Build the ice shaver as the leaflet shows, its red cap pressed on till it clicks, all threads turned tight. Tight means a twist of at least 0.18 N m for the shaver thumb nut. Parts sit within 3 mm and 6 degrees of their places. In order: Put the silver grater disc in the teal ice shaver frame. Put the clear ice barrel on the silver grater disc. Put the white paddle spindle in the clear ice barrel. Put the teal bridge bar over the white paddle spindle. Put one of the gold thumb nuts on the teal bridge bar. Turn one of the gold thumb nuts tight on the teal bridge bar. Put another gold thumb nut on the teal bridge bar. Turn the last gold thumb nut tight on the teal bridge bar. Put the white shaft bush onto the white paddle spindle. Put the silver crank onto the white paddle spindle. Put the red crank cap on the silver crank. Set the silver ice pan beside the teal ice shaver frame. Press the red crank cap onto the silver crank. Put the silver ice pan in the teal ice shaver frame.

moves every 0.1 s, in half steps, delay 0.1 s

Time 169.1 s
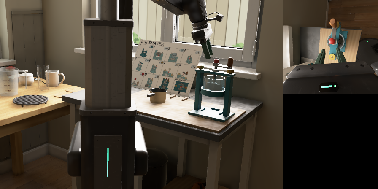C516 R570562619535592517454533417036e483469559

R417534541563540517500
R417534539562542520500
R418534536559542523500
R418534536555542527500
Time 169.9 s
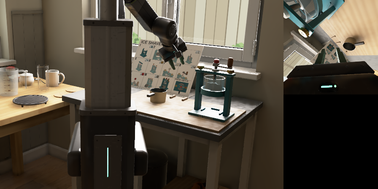C516 R543574631532574559415551483036e474467550

hold
hold
hold
R501502502
hold
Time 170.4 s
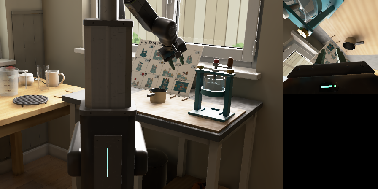C516 R543574631532574559415550483036e474467550

hold
hold
hold
R490504506505504502500
R472514520514510512500
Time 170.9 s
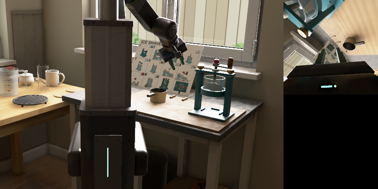C516 R542574632532573560415550485036e474467550

R449528534524520520500
R434536538533528527500
R427540533535534531500
R434534519532534530500
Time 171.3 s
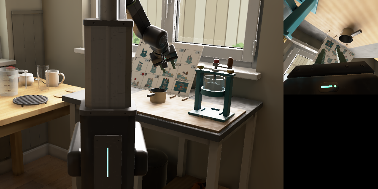C516 R530582639532565569407534511036e476468556

R448526506525530524500
R468514500515518515500
R487506499505508507500
hold
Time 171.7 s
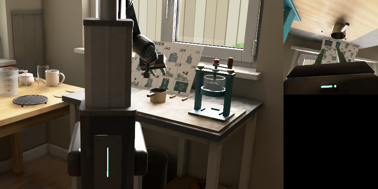C516 R523586640535561571406520529036e476468560

hold
hold
hold
R472524510511514511504
R449548519520530522500
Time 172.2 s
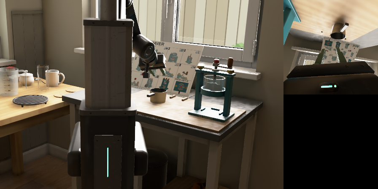C516 R522586640535561571407519530036e476469563

R448568526521538524500
R466570527517538519500
R485560521506524510500
R500542515497510503500
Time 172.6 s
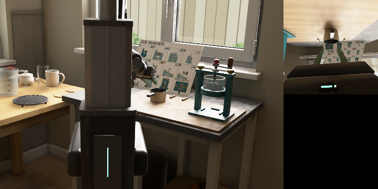C516 R513600645545558568416499555040e475476589

R505522507
hold
hold
hold
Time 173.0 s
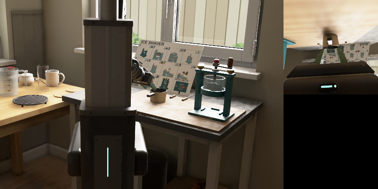C516 R514605647546559566418500557040e475478593

hold
hold
R501498497
hold
hold
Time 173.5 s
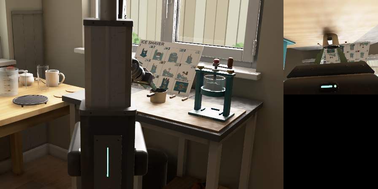C516 R514604647546559566418500557040e475478593

hold
R505514507
R509530516499500503500
R508536514
R504532505500500500500
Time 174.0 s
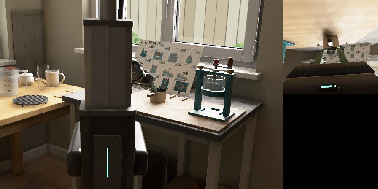C516 R515608649545560566418500557040e476480598

R500528500
R500526500
R499516498
hold
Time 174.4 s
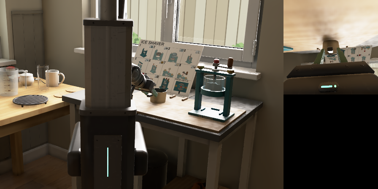C516 R515615650545560566418500557040e476487609

hold
R499498498500500500460
hold
hold
hold
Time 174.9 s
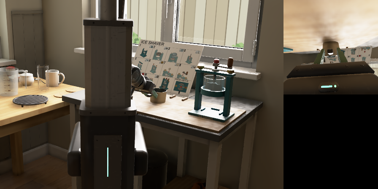C516 R515615649545560566418500557040e476487608

hold
hold
hold
hold
R501474497
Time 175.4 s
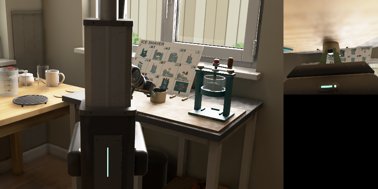C516 R515615649545560566418500557015e476487608

R504452490
R520454455
R537472422
R548486407
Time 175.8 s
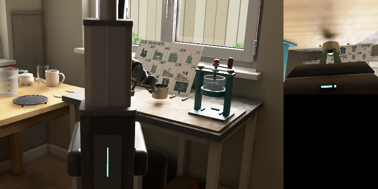C516 R520607641545560566417500556015e479479595

R550494401
R549498399
R547500400
R537500422
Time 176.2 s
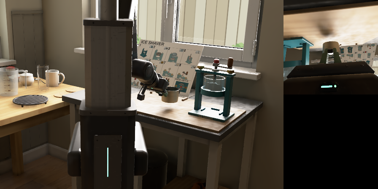C516 R530606620545560566417499556015e492480593

R518500460
hold
hold
hold
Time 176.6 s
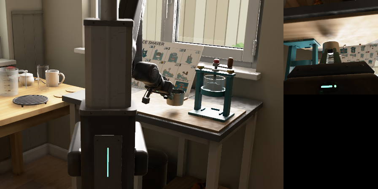C516 R533606615545560566418500557015e497481592

hold
R520500492
R541502483
R551502481
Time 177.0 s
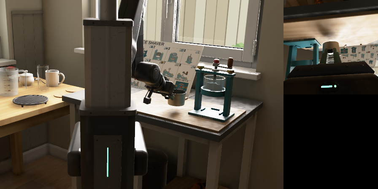C516 R537607613545560566417500556015e502481590

R549502482
R549502482
R549502482
R556502479
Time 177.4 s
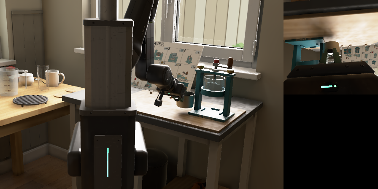C516 R545608610541561568414500552016e513482583

R571500479
R578502479
R580502480
R578500479
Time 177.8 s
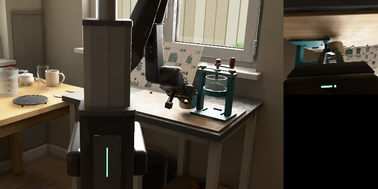C516 R556609606539561569413499550028e521483575

R575498478
R571500479
R561502485
R537506489499508498500
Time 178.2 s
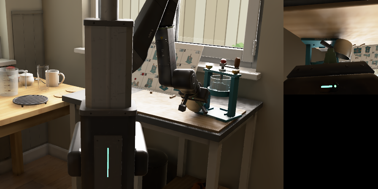C516 R570610602544560567416499555000e527485569

R515504494
hold
hold
R498498501500500500500
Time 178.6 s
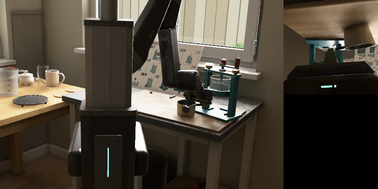C516 R572610601545560566418500557000e528486569

R497492499500498500540
R494472492500500500540
R497448488500500500540
R508424492500496500540
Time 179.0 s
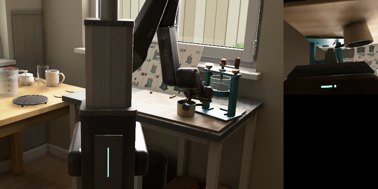C516 R571605600545560566417500556000e522481565

R521410498502494499540
R525406503502494499521
R527406508502494499500
R525408513500494500500
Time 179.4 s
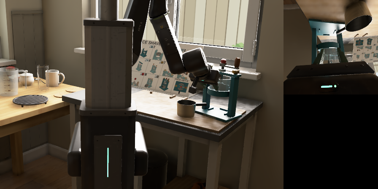C516 R577585600542560568415500553042e505473555

R525408518500492500500
R524410522502492499500
R527410528502494499500
R526414532502494499500
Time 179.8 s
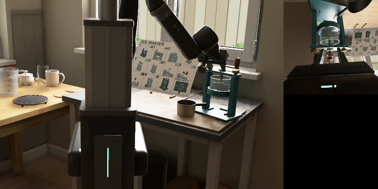C516 R582568604539560570413500549042e497470551

R525430535502494499500
R524464538
R516492534
R506502519
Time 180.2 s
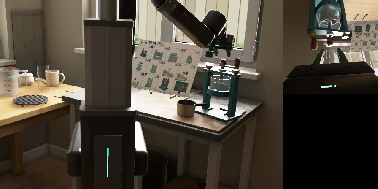C516 R588557612537559572411500546042e495470551

R500500504
hold
hold
R502514510499498498500
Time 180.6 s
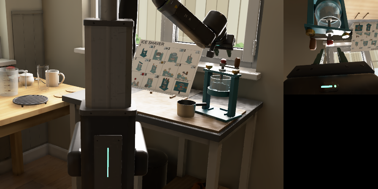C516 R588557613537559572411500546042e495470552

R507526517
R505530513
R500526504
R496516502
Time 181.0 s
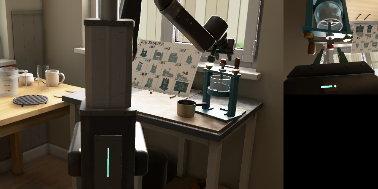C516 R589563615537559572411500545042e500471554

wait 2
R498498501500500500460
R498498501500500500460
R498500501502500499460
hold
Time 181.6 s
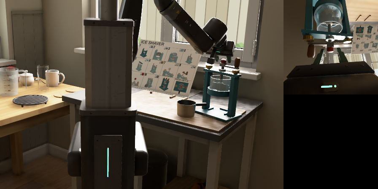C516 R589564615537559572411500545042e501472554

R497500499500500500479
hold
hold
hold
hold
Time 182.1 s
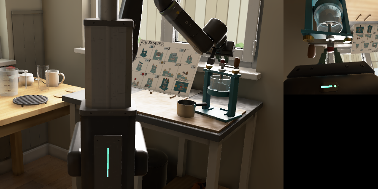C516 R589564615537558572411500545021e501472554

hold
R498500501498508501500
R498500501498516501500
R498500501497522499500
R498498501497524499500
R500498500500522500500
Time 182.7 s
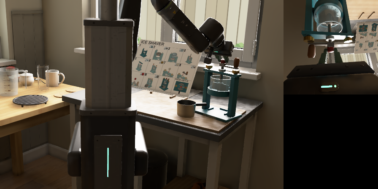C516 R590564615545559567417500556021e497471555

R500498500500518500500
R497500499500512500500
hold
hold
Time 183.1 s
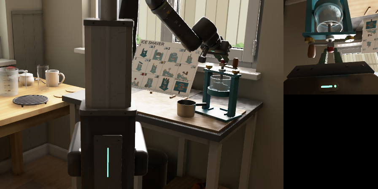C516 R590564615553559561424500565021e494470556

hold
hold
R498500501500500500517
hold
hold
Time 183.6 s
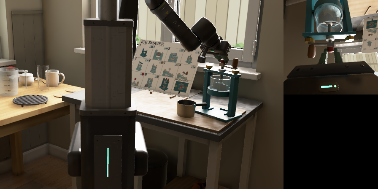C516 R590564615553559561424500565024e494470556

hold
R498498501
hold
hold
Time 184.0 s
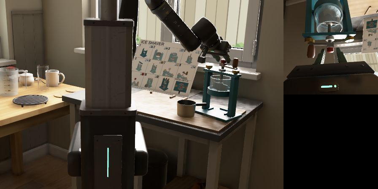C516 R590564615552559561424500565038e495470556

hold
hold
R494492496
R491486493499500498500
R483478485499500492500
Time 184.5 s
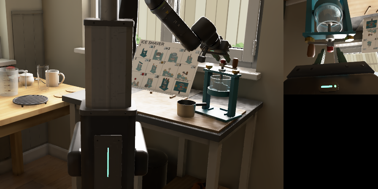C516 R589562615553559561424501565038e493470555

R475474482495498487500
R462486486478492479500
R454504493464486471500
R466510501473488481500
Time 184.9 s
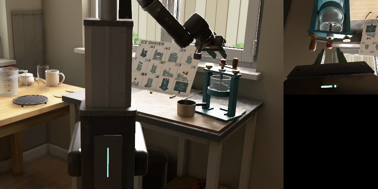C516 R582560612558559556422521559038e483468552

hold
hold
R499500498500500500500
hold
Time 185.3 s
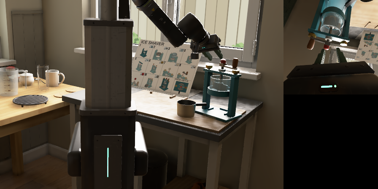C516 R581561612559560555421526556038e482468552

hold
R498498501
R498500501498500496500
R496502502493496494500
R492506506485492491500
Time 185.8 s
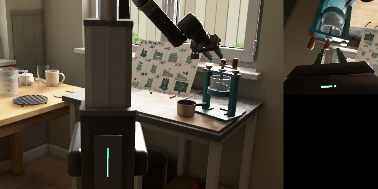C516 R580561612559559554422528556038e482468552

R489510505478490488500
R483516505470486486500
R476522504466482486500
R469526504462480487500
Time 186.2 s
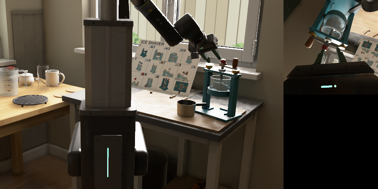C516 R578564613560563549420544542038e481468553

R463530505461478490500
R460532502463476494500
R459532500467476499500e491500504
R463528500472480501500
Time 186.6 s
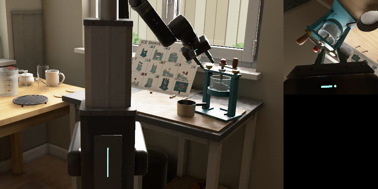C516 R571570613557572540419557514038e480467554

R456530503477480503500
R471512503486488502500
R491506499494496500500
hold
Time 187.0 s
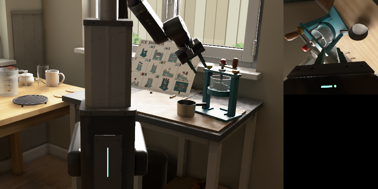C516 R565574613553577536418558498038e478468553

hold
hold
R492510501489492500540
R485524500477482501540
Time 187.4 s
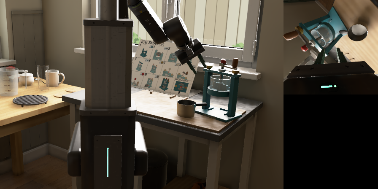C516 R564575613552578535418557494038e479468554

R477542501464472506540
R471556499455464512540
R471562499453458517540
R473564498455456523540
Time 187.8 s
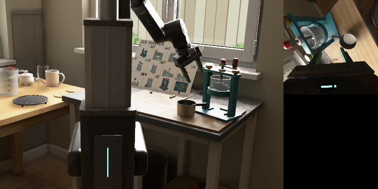C516 R559586613539590521421544458079e484469561

R473562498461456531525
R473562498469456535500
R475562497477460538500
R481558497484468535500
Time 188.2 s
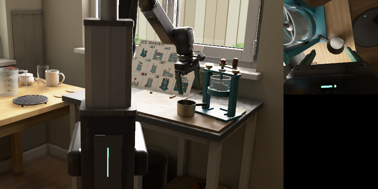C516 R554598613515599507431516430104e492472571

R488546498490482524500
R494532496493494509500
hold
R497502499498500501500
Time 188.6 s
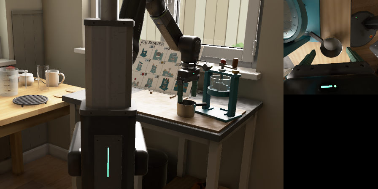C516 R552607612500600500438501422104e502477580

hold
hold
R499520498
R497540499
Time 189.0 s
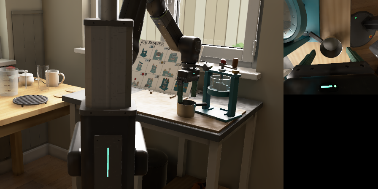C516 R552609612500600500438500422104e503478582

R497544499
R497536499
R497520499
hold
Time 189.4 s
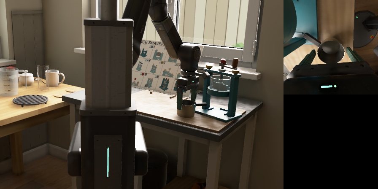C516 R552617612500600500438500422104e507481586

hold
R499498498502500499460
R499498498500500500460
R499498498500500500460
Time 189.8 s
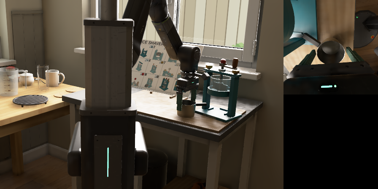C516 R552617612500600500438500422096e507481586

R498498501500500500460
R497500499500500500490
R497500499500500500490
R497498499500500500490
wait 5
R499486498502514499500
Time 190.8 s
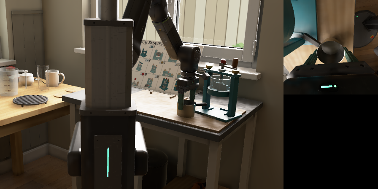C516 R552617612500600500438500422083e507481586

R501474497502530499500
R501478493499546498500
R502490490497558499500
R502498490500564500500
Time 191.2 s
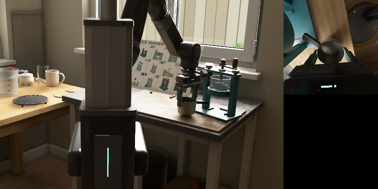C516 R553613611500600500416500445083e506479584

R502498490500564500500
R504498488500564500500
R504498488500564500500
R505498487500566500500
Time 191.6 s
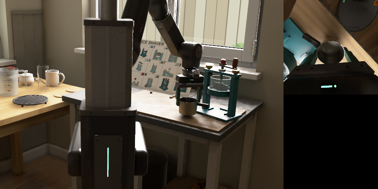C516 R554613609500600500400500490083e506479583

R505498487499566498500
R509500485499564498500
R511500485500564500500
R513500484500564500500
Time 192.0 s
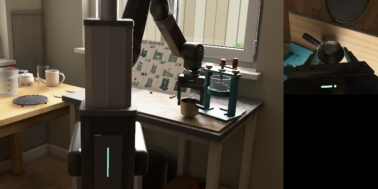C516 R556613606500600500408500538083e508480582

R514498481500564500500
R514498481500566500500
R514500481500564500500
R508506488499550498500
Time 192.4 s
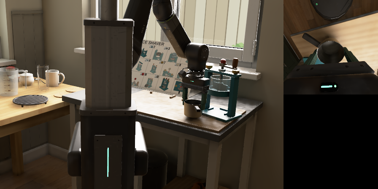C516 R560614602500600500436500577083e510480580

R503510492499534498500
R501506497500518500500
R499502498
hold
